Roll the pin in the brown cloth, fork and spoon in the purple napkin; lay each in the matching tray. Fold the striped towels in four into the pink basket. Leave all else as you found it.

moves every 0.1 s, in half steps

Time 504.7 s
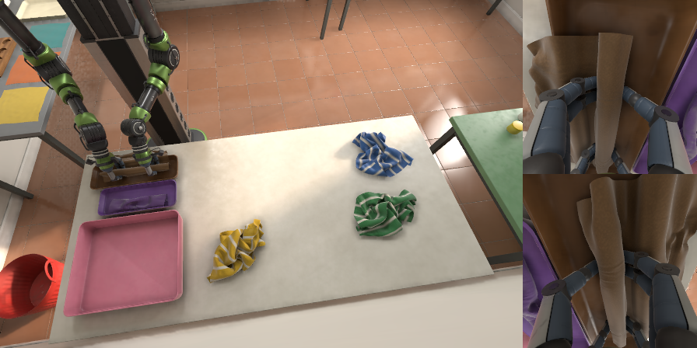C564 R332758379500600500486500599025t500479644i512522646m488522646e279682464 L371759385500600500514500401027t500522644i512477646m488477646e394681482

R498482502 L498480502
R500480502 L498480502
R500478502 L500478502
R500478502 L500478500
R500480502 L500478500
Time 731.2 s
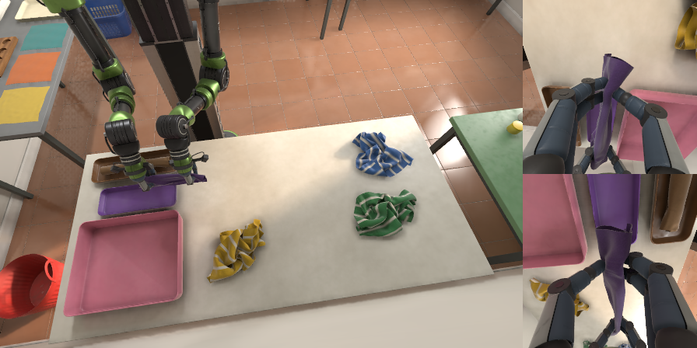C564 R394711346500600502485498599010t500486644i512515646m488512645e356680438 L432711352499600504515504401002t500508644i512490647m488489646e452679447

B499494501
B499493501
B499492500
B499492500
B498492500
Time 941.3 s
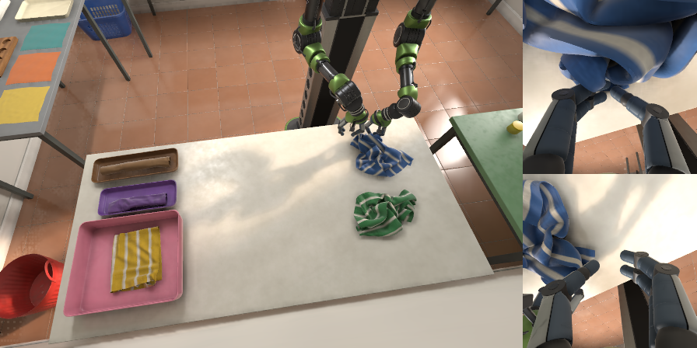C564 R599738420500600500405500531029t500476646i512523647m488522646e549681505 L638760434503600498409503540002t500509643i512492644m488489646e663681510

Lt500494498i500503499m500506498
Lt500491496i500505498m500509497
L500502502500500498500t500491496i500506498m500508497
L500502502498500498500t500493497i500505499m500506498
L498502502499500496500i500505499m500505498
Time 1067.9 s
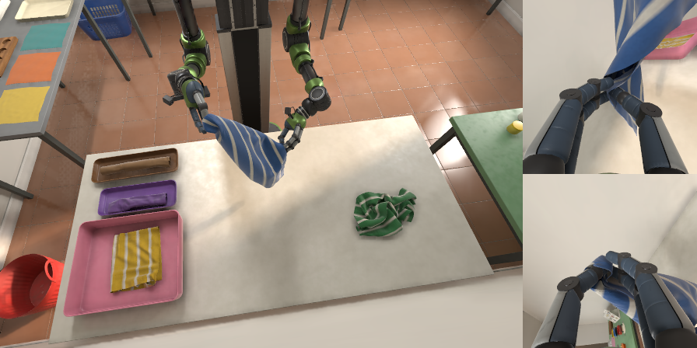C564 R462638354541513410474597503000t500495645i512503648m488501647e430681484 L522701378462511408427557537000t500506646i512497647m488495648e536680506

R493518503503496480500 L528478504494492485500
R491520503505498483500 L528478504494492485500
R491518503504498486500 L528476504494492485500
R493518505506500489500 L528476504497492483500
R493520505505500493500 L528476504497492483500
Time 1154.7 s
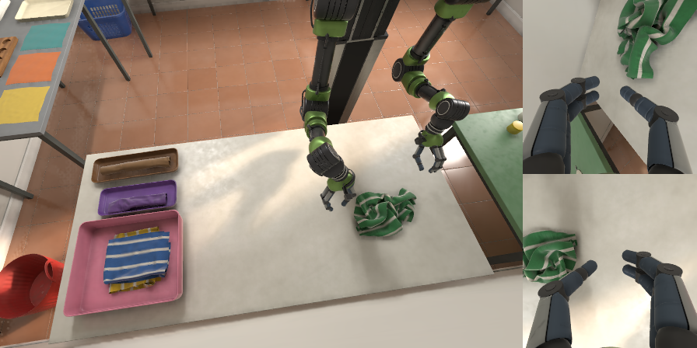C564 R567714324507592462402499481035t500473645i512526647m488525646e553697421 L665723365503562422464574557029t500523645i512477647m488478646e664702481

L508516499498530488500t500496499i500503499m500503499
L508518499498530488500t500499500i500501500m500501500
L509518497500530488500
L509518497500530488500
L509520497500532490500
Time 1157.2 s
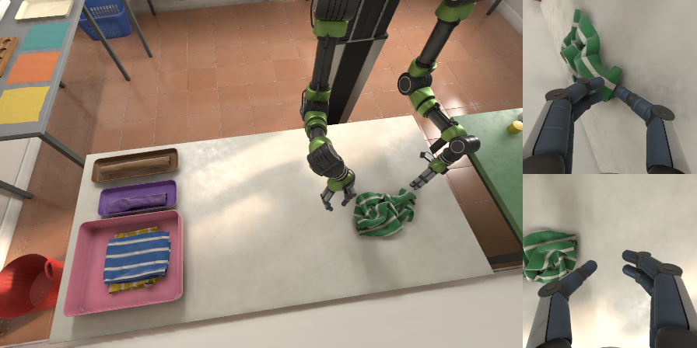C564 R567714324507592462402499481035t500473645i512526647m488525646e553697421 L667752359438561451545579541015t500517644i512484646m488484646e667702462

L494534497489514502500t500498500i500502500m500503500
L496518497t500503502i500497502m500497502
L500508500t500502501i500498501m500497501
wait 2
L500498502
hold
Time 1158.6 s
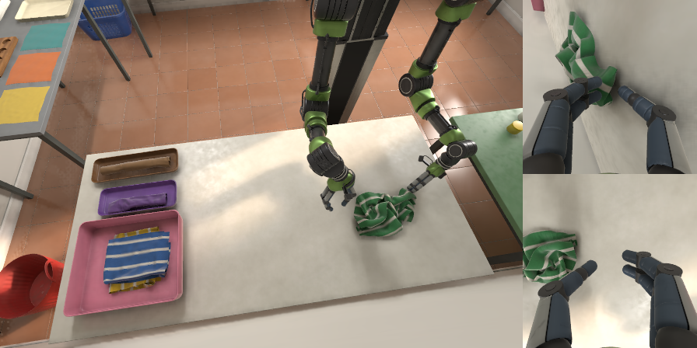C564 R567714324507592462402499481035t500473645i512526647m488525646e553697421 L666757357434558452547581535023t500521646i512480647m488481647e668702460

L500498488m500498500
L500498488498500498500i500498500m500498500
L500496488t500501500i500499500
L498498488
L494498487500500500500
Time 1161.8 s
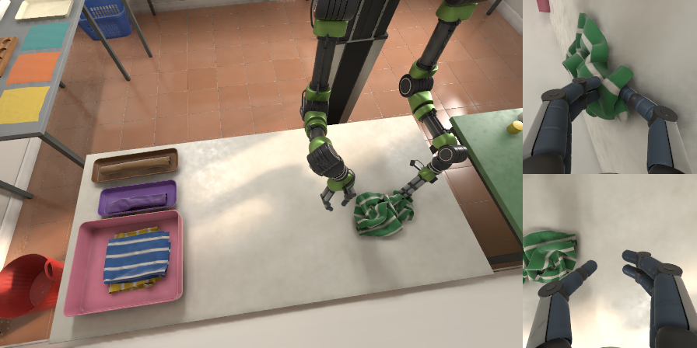C564 R567714324507592462402499481035t500473645i512526647m488525646e553697421 L655756352433555450544584533027t500523646i512479647m488479647e667702458

hold
L496498501498500502500
hold
L500498502
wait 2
L502494502
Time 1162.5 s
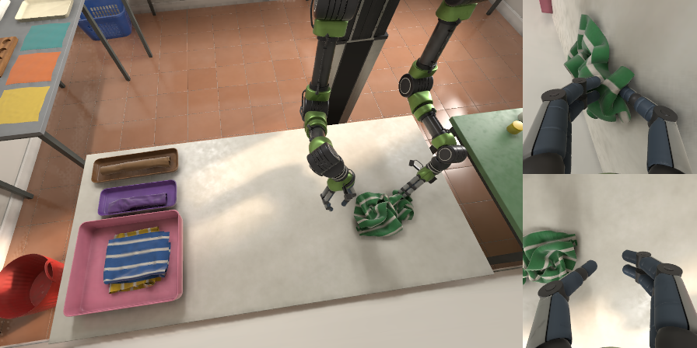C564 R567714324507592462402499481035t500473645i512526647m488525646e553697421 L654756352432554450543584532027t500523646i512479647m488479647e667702459

L502490502500500502500
L501486504498500502500
L501486504497500504500
L501486504497500504500
L502486502497500504500
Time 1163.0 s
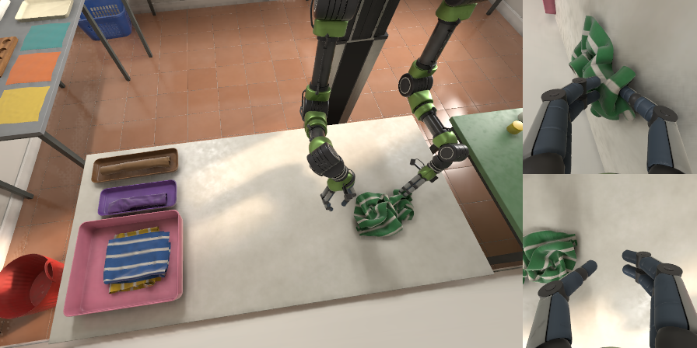C564 R567714324507592462402499481035t500473645i512526647m488525646e553697421 L654754352431552449542585531027t500523646i512479647m488479647e667702459

L501486504497500504500
L501486504
L501490504498500502500
hold
L500496502
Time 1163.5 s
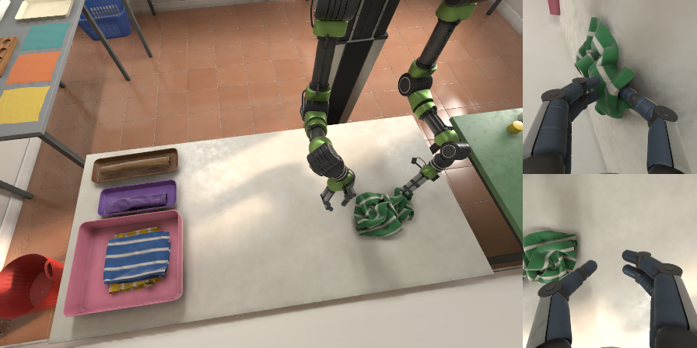C564 R567714324507592462402499481035t500473645i512526647m488525646e553697421 L655752353430550449541586530027t500523646i512479647m488479647e667702460

hold
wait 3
L500492502500500502500
L498486502
L497492504
L497506504
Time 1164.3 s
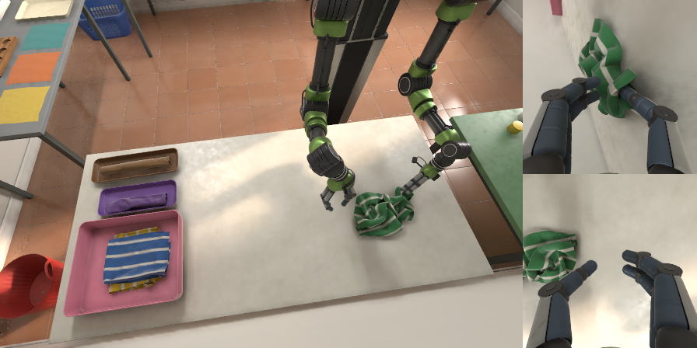C564 R567714324507592462402499481035t500473645i512526647m488525646e553697421 L654750353430550448540587529027t500523646i512479647m488479647e667702460

L497518504
L496522501
L494520501
L490516498
L486512498
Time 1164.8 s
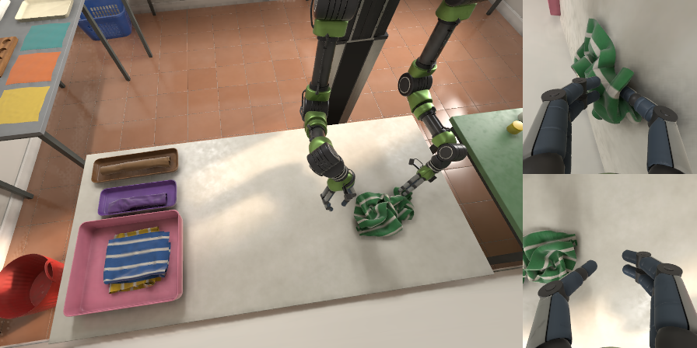C564 R567714324507592462402499481035t500473645i512526647m488525646e553697421 L653755353430549449540587529027t500523646i512479647m488479647e667702460

L483508495
hold
hold
L498500502
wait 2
L503496505
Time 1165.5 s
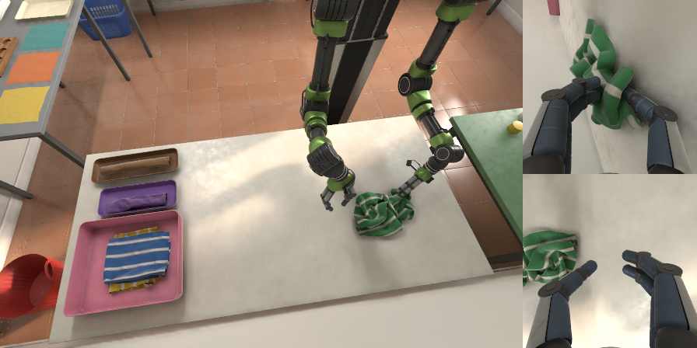C564 R567714324507592462402499481035t500473645i512526647m488525646e553697421 L651756352430550448540587530027t500523646i512479647m488479647e667702460

L509494508t500499500i500501500m500502500
L512494510m500501500
L512494510
L512494510t500495499i500504499m500504499
L513496508t500491497i500507498m500507498
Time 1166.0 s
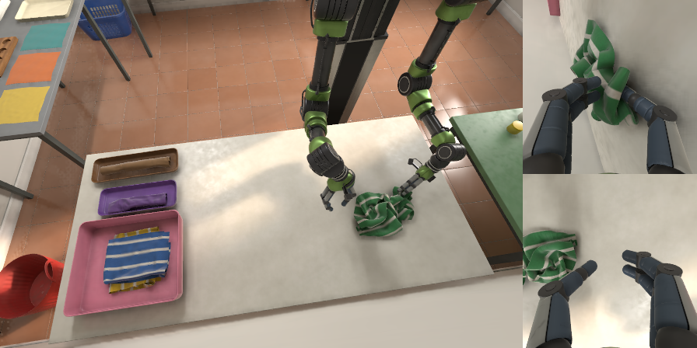C564 R567714324507592462402499481035t500473645i512526647m488525646e553697421 L653755353430550449540587530024t500521645i512480647m488480647e667702461

L513496508t500498499i500502499m500502499
L511498508t500495498i500504499m500505499
L509498508t500502501i500499501m500499501
L509498508t500495499i500504499m500504499
L509498508t500490496i500508497m500508497
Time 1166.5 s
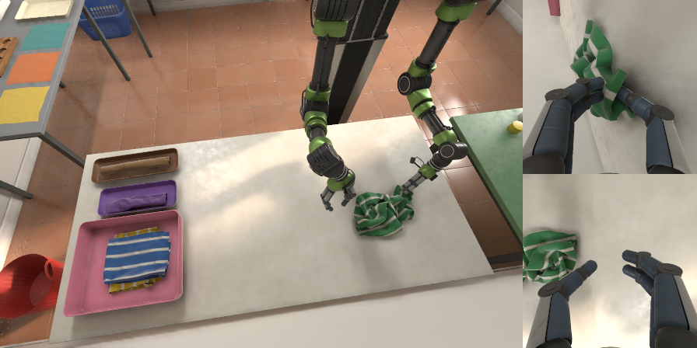C564 R567714324507592462402499481035t500473645i512526647m488525646e553697421 L655754355430549449540587529015t500516644i512484646m488485646e667702462

L509498506t500486494i500511496m500511496
L507500505t500489495i500509497m500510497
L505500505t500493498i500506499
L505500505i500505499m500505499
L505500505i500506498m500506498
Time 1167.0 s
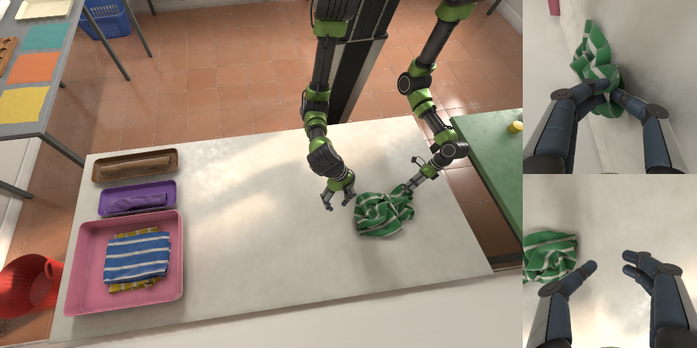C564 R567714324507592462402499481035t500473645i512526647m488525646e553697421 L657754356430549448540587530000t500506641i512492644m488492644e667702462

L505500505t500493498i500507498m500507498
L503502505
hold
Lt500492497i500508497m500508497
Lm500509497
hold
Lt500491496
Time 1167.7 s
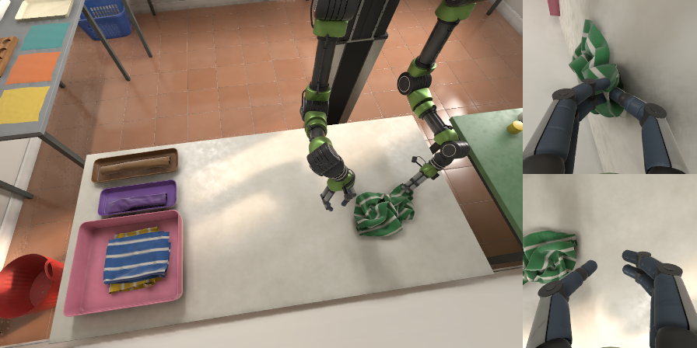C564 R567714324507592462402499481035t500473645i512526647m488525646e553697421 L658755356430550449540587530000t500505642i512492645m488493645e667702462

Li500509497m500509496
hold
hold
Li500509496m500510496
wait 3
R500494502 L500494502
R500482502e500484498 L500482502e500484498
R500464502e500466498 L500466502e500466498
R500446502e500450498 L500448502e500452498
R500434502e499444494 L500434502e500446500
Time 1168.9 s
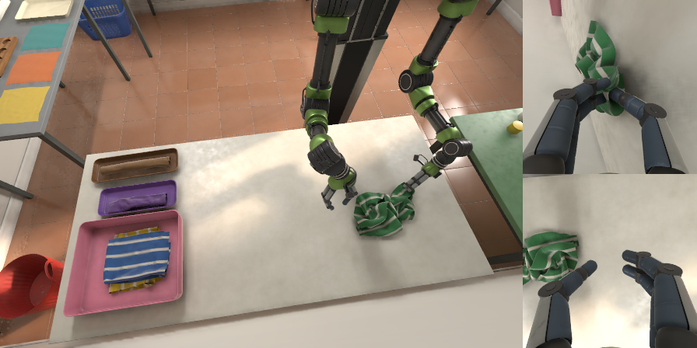C564 R567709324507592462402499481035t500473645i512526647m488525646e553693420 L658750356430550448540587530000t500505642i512493645m488493645e667698463

R500436502e499444494 L500434502e500446500
R500440502e501446496 L500440502e500446498
R502448502e500446500 L500448502e500446498
R502448502e500446500 L502448502e500446498
R502454502e502448502 L502454502e500446498
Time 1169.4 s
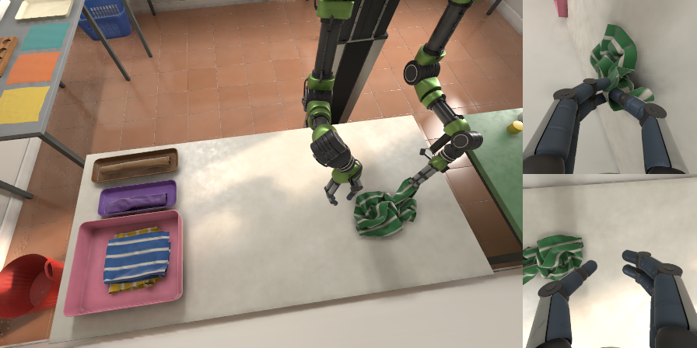C564 R567696324507592462402499481035t500473645i512526647m488525646e553681420 L657738356430550449540587530000t500505642i512493645m488493645e667687463

R499466504e501456504 L502466502e501454496
hold
L500494502
hold
R500498500
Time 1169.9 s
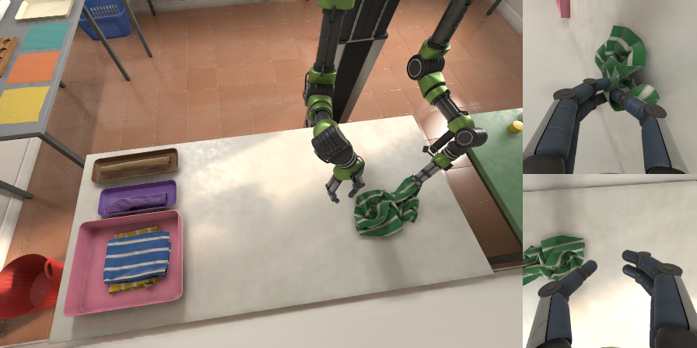C564 R567692324507592462402499481035t500473645i512526647m488525646e553676421 L658734356430550449540587529000t500505642i512493645m488493645e667681462

hold
hold
hold
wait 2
L498492500500498502500
L498482498500496502500
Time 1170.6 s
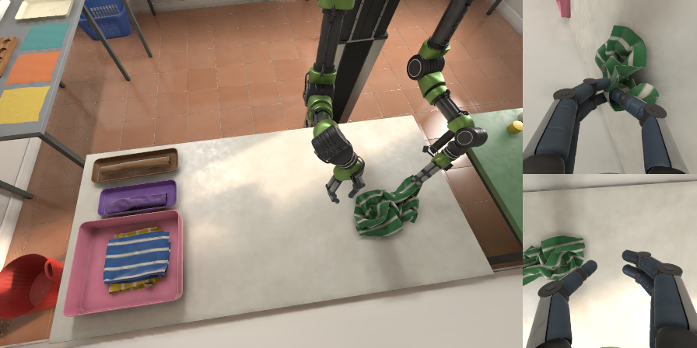C564 R567692324507592462402499481035t500473645i512526647m488525646e553676421 L658734356430549448540587530000t500505642i512493645m488493645e667681462

L495470493497494506500
L493460491495492507500
L491452490494492509500
L492448488494492511500
L492444488494492511500
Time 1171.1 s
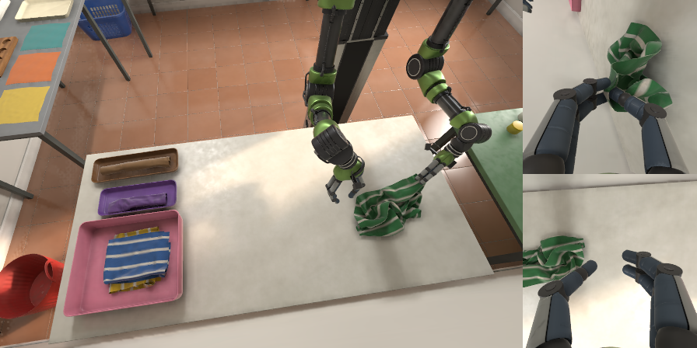C564 R567692324507592462402499481035t500473645i512526647m488525646e553676421 L656724353431544443533590529000t500505642i512493645m488493645e666681464

L492444487492492511500
L492446487492492511500
L490446486494492511500
L490444488494492511500
L490444488494494513500
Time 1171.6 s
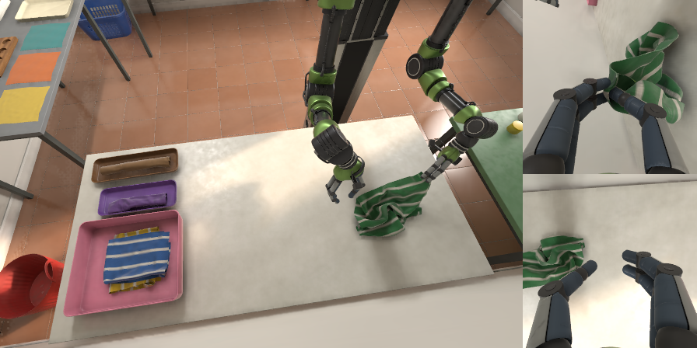C564 R567692324507592462402499481035t500473645i512526647m488525646e553676421 L654713350431535437524593527000t500505642i512493645m488493645e666681464

L490444486494494513500
L492446487494494513500
L492446487494494511500
L492446488496494512500
L492446488496496512500
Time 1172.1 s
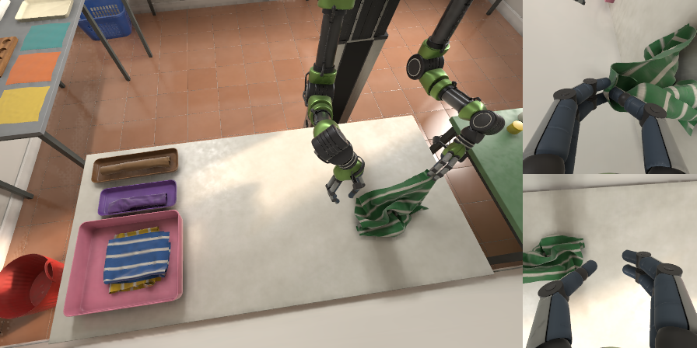C564 R567692324507592462402499481035t500473645i512526647m488525646e553676421 L652701347431527433514596524000t500505642i512493645m488493645e666681463

L492450488496496512500
L493458491496498510500
L495470493497498508500
L496482497
L498490500
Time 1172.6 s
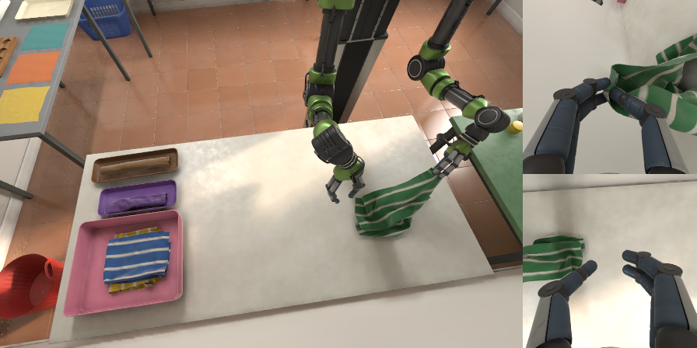C564 R567692324507592462402499481035t500473645i512526647m488525646e553676421 L651695345431522431508597523000t500505642i512493645m488493645e667681462

hold
hold
hold
hold
hold
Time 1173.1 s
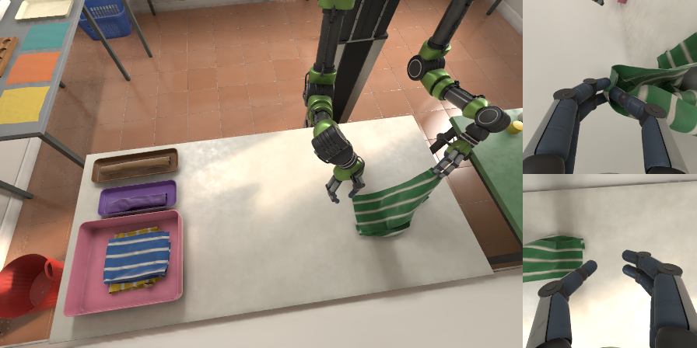C564 R567692324507592462402499481035t500473645i512526647m488525646e553676421 L651694345431522431508597522000t500505642i512493645m488493645e667681462

hold
hold
hold
hold
hold
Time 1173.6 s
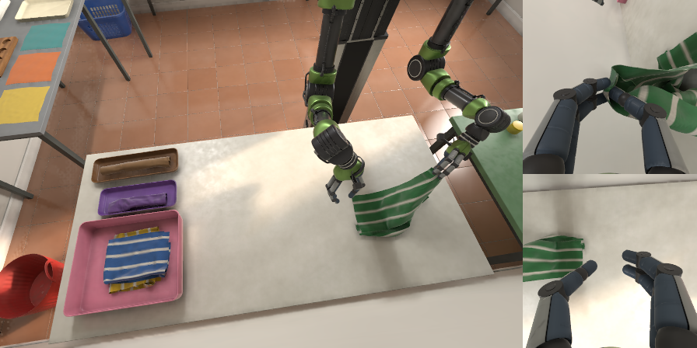C564 R567692324507592462402499481035t500473645i512526647m488525646e553676421 L651694345431522431508597522000t500505642i512493645m488493645e667681462

hold
hold
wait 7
R501498504
R505502507496496497500 L502492500500498500500
R512508512491492494500 L502482498
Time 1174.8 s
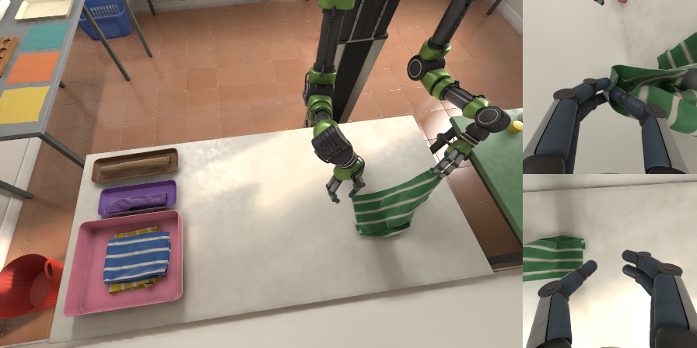C564 R567693324508592461402500480035t500473645i512526647m488525646e553676421 L651694344431522431508597522000t500505642i512493645m488493645e667681462

R521516518484488489500 L501470496496496501500
R530522525476484484500 L501458494493496503500
R537526531473484479500 L501452492491496505500
R541530533471484479500t500501500i500499500 L502446490491494507500
R541532531471486479500 L502444490491494507500
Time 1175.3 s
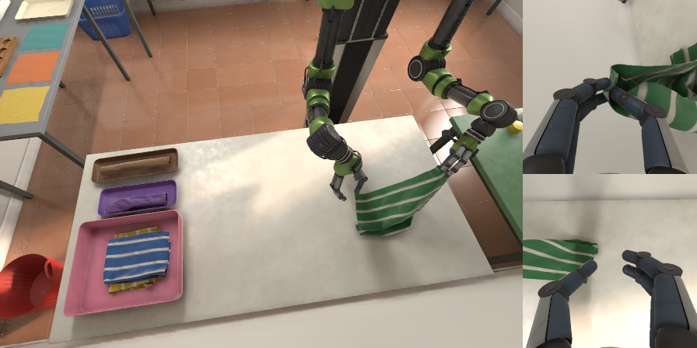C564 R575698329523582447405507469035t500473645i512525647m488525646e554679433 L651685342433516427505598518000t500505642i512493645m488493645e667681461

R541532531471486479500 L502444490491494507500
R543530532471488477500 L504444490493496505500
R543530534471490477500 L504446490493496505500
R543532534473492479500m500499500 L502444488491496507500
R543532534475494480500 L502444488491496507500
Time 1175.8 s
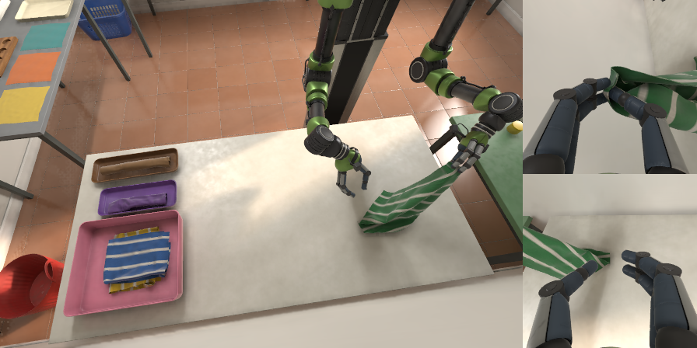C564 R584704335540565435410514460034t500474645i512525647m488525646e555681448 L652673340435510424500599513000t500505642i512493645m488493645e668681458

R543532532475496482500 L502444488491496507500
R543532532477496482500 L502444490493496507500
R543532532476498484500t500504499i500497499m500498499 L502444490493496507500
R543532532478498484500t500501500i500499500m500501500 L502444490493496505500
R543532532478500486500t500503499i500497499m500498499 L502444490491496505500
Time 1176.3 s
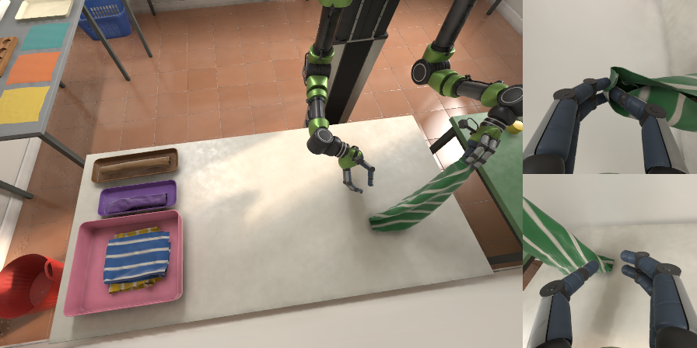C564 R594711341548547426413518455031t500476645i512523646m488524646e556681459 L653661337437503422495600507000t500505642i512493645m488493645e669680455

R545532532478500486500t500499500i500501500m500501500 L502446490491498505500
R545532532480500488500t500503500i500498500m500498500 L502444490491498507500
R545530532479500490500t500499501i500501501m500500501 L502442490493498507500
R543530532481502493500t500502500i500499500m500499500 L502444490493498507500
R543530532481502495500t500499500i500501500m500501500 L502444488493498507500
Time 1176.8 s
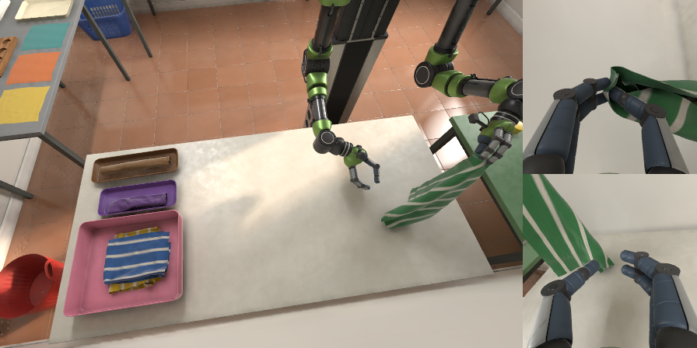C564 R603717347550532420414518453029t500477645i512523646m488523646e555680466 L653649334439496421491600502000t500505642i512493645m488493645e670679450

R543532532480502497500m500499500 L502444488493498507500
R543532532480502499500 L502444490493498507500
R545532532482500499500 L502444490493498505500
R545532532482500501500m500501500 L502444490493498505500
R543530532483500503500t500503500i500497500m500498500 L502444490493498507500
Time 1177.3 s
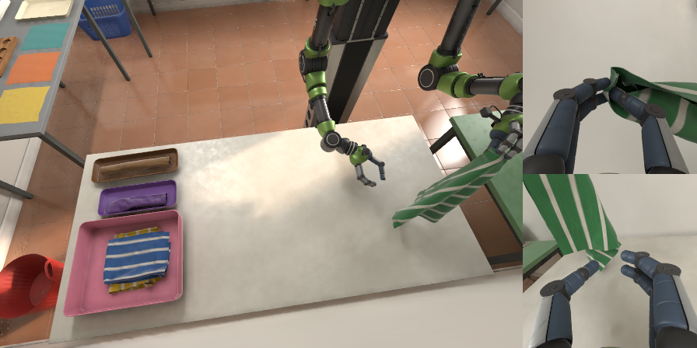C564 R613724353550520416413511452030t500476645i512523646m488523646e552680468 L654638331440489421487599497000t500505642i512493645m488493645e671678444

R543530532483500505500t500499500i500501500m500501500 L502444490493498507500
R544530530483500507500t500503500i500498500m500497500 L502446490493498507500
R542528529485500508500t500499500i500500501m500499500 L502448490493498505500
R533522524487500506500i500499500 L501458492495500505500
R523516518491500505500 L501468496
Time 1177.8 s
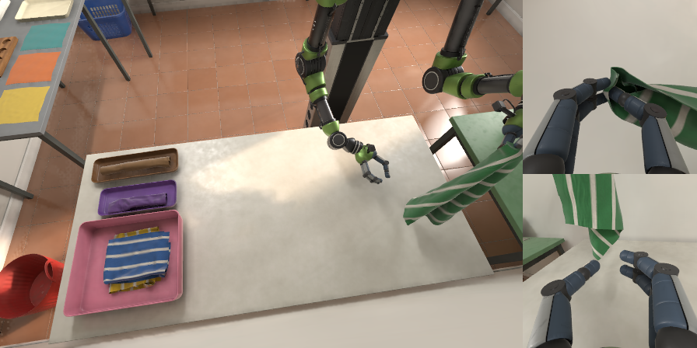C564 R621730358548513413413502451028t500477645i512522647m488521646e549680467 L654627329441483421482598492000t500505642i512493645m488493645e673676438

R514510511m500501500 L500480498498500502500
R507504507498498502500
hold
R500498502
hold
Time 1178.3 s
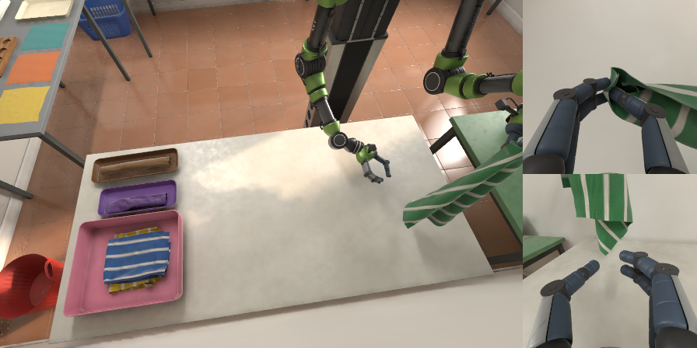C564 R623731359549512414413500451028t500476645i512522646m488522646e549680466 L654626329442483421482598492000t500505642i512493645m488493645e673675437

hold
hold
hold
hold
R498498500
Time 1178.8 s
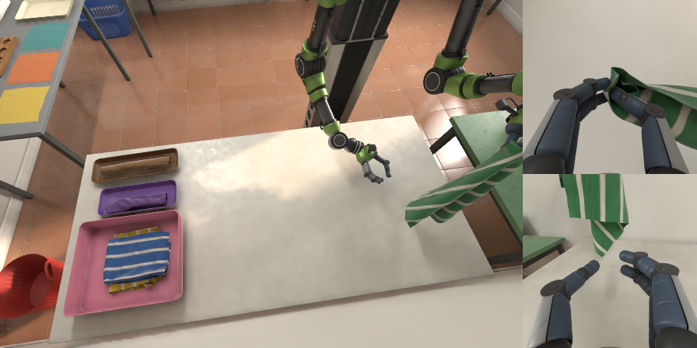C564 R623731359549512414413500451028t500476645i512522646m488522646e549680466 L654626328442483421482598492000t500505642i512493645m488493645e673675437

hold
hold
hold
hold
hold
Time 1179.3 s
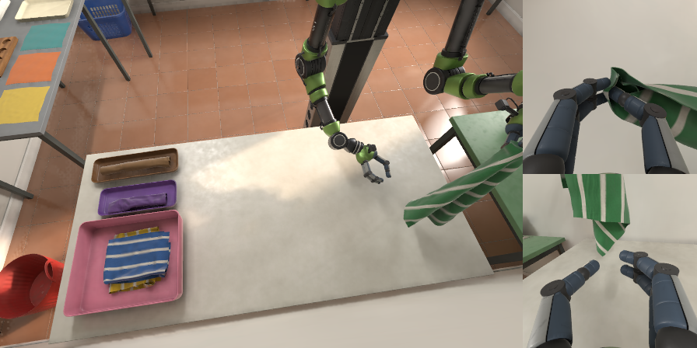C564 R623730359549512414413500451028t500476645i512522646m488522646e549680466 L654626328442483421482598492000t500505642i512493645m488493645e673675437

hold
hold
hold
hold
hold
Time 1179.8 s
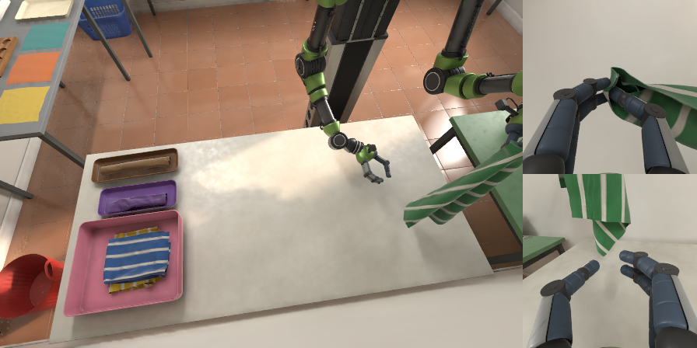C564 R623730359549512414413500451028t500476645i512522646m488522646e549680466 L654626328442483421482598492000t500505642i512493645m488493645e673675437

hold
hold
hold
hold
hold
hold
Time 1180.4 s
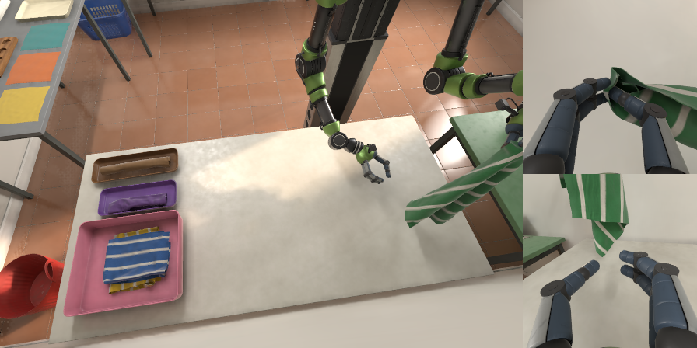C564 R623730359549512414413500451028t500476645i512522646m488522646e549680466 L654626328442483421482598492000t500505642i512493645m488493645e673675437

hold
hold
hold
hold
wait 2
R500498502 L499498504502496500500
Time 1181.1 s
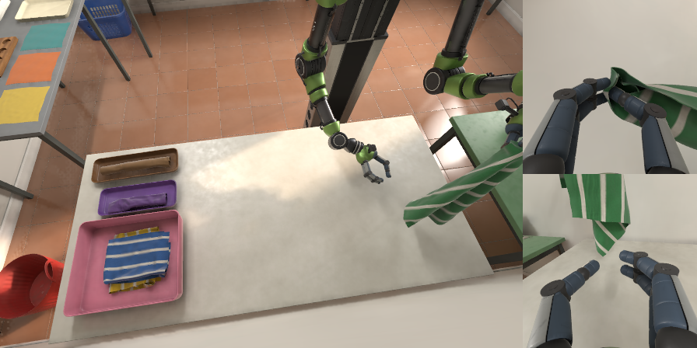C564 R623730359549512414413500451028t500476645i512522646m488522646e549680466 L654626328442483421482598492000t500505642i512493645m488493645e673675437

R501496504 L499498504504494499500
R503494505498502500500 L499498504507488497500
R503492505 L499498504507484497500
R503492505 L499498504507480497500
R503490505498500500500 L499496506507478497500
